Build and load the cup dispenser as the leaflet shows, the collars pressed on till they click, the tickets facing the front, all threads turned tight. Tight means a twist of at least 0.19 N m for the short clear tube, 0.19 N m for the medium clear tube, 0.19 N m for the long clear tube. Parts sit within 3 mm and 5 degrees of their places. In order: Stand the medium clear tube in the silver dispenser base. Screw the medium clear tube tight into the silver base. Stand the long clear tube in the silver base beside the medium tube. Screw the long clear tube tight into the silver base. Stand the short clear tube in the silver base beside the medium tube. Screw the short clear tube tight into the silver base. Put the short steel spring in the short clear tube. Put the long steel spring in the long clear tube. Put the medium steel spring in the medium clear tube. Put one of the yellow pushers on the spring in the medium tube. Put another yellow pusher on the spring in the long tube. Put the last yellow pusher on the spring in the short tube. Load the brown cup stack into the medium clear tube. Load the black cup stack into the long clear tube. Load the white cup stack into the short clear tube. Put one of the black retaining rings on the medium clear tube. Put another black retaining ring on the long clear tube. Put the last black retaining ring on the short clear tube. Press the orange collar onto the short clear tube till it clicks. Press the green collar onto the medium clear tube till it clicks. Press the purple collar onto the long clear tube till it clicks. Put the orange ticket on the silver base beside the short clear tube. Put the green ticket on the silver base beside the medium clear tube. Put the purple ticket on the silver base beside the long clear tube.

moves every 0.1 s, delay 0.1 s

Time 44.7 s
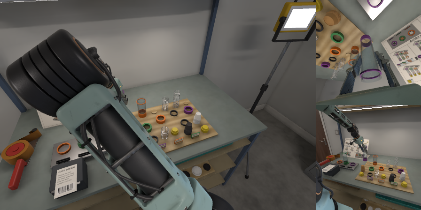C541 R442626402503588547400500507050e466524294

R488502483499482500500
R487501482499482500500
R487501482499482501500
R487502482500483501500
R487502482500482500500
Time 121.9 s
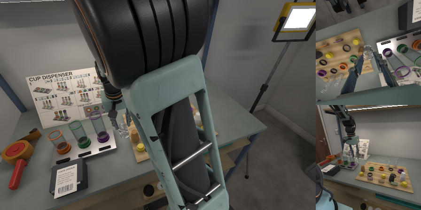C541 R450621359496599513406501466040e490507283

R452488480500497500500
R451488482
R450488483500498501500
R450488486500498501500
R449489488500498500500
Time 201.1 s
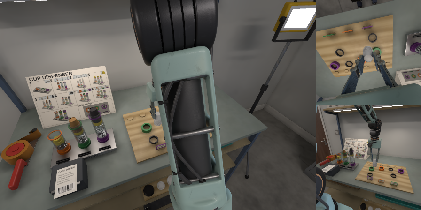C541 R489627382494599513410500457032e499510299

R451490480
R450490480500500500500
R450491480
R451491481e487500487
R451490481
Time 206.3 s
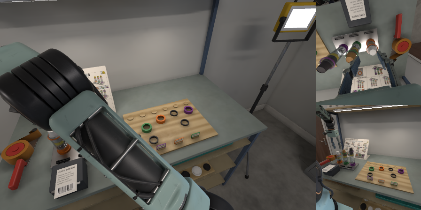C541 R389612356494599512410499456064e462525292

R554500496499499499500
R555505496498499499500
R554508496
R554511496498500498500e526484490
R553512496498499498500
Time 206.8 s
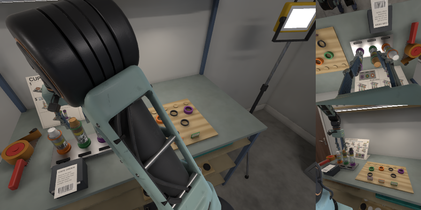C541 R418613354493599510411499455064e480512286

R553513498
R554513501499499498500
R553514503498499498500
R552514505
R552514508498500499500
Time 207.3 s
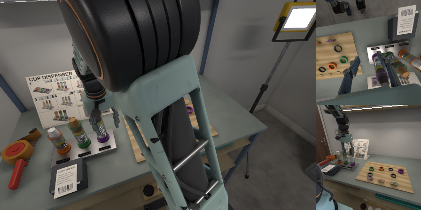C541 R448621355495600507412499453064e493507285

R551513511498499499500
R550514514
R549514517499499498500
R549514519499499498500
R548515522499499498500
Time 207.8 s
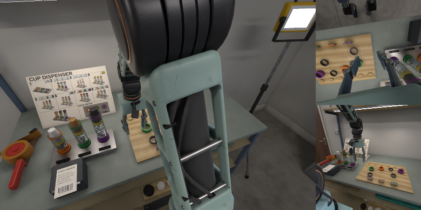C541 R475628362497600505412499452064e498508291

R546514525499500499500
R545514528499500499500
R544514530499499499500e500514530
R543513531e501516532
R542513532499499499500
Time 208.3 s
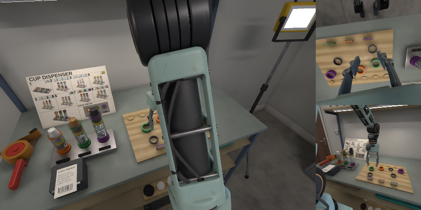C541 R500636377498600502413499451064e499514307

R541514533
R540516533500500499500
R540516532500499499500
R537516530
R532515527501500499500
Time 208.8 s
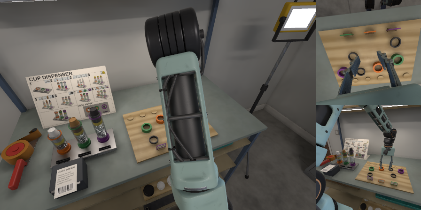C541 R522644395499600500414499449064e506527326

R526515522501500499500
R521515517
R515514512
R509512508
R504507504
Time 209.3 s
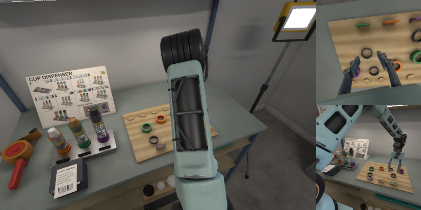C541 R534652405499600500414499449064e511536335

hold
hold
hold
R499511500
R499522499499500500500
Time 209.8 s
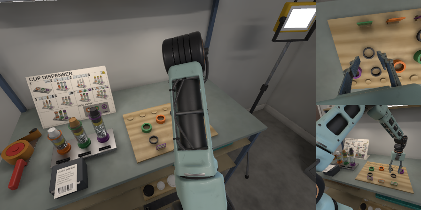C541 R535654406500600501414500449064e511537336

R499523499
R500517500
R500508500
R500503500
hold
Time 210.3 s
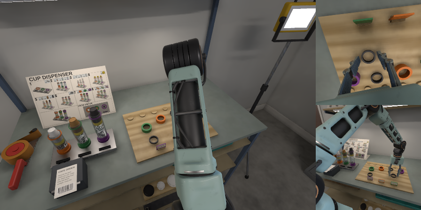C541 R535663405500600499414499449064e511541339

R500500500500500500475
hold
hold
hold
hold
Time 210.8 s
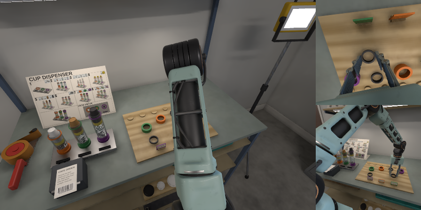C541 R535663405500600499414499449049e511541339

hold
hold
hold
R498490499
R495481498
R487475494
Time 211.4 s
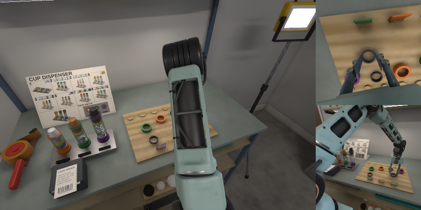C541 R533659405500600500414500449049e511538337

R478475489e483481483
R468474485
R460475482
R456477480
R454479479
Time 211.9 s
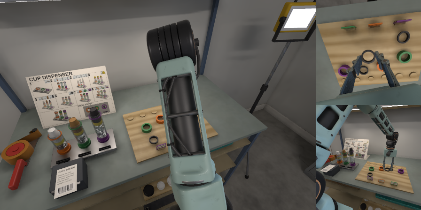C541 R516645397500600500414500449049e501526325

R454481479500500500500
R454483479
R453483479
R453483479
R453483479
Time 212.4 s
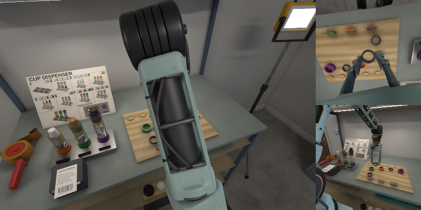C541 R490635385500600501414501449049e493518310

R454484479
R453483479e487494479
R453483479
R452483479
R453483480
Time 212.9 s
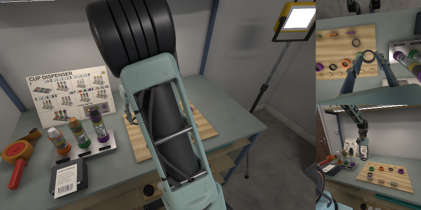C541 R464626373500600500414500449049e487514298

R453484479
R453484479
R453483480
R454484480
R452485480
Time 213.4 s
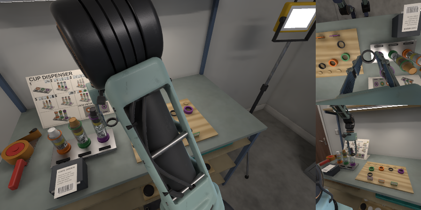C541 R438616361500600500414500449049e481513292

R451485483
R450487488
R450490493500500500500e473516502
R453494501
R457498509
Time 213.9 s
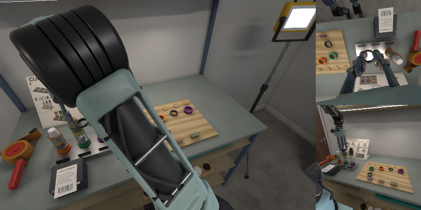C541 R412610355501600500414501449049e469521292

R468503517
R477506520
R486506519
R492505515
R496503509
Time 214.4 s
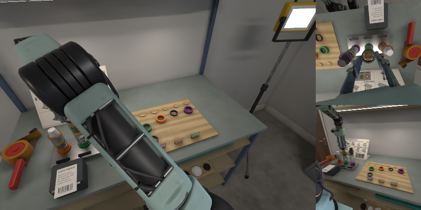C541 R400612364500600499414500449049e460532301

hold
hold
hold
R500504501
R500509501
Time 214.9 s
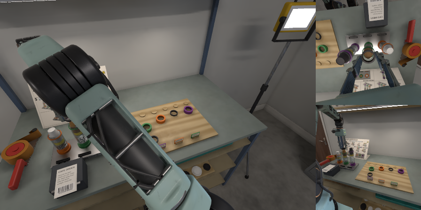C541 R400613365500600500414500449049e459533302

R500516501
R500521500
R500515500
R500505500
hold
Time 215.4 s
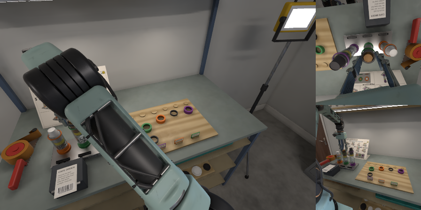C541 R400620365500600500414500449049e459534302

hold
R500503500
R500505500
hold
R500501500
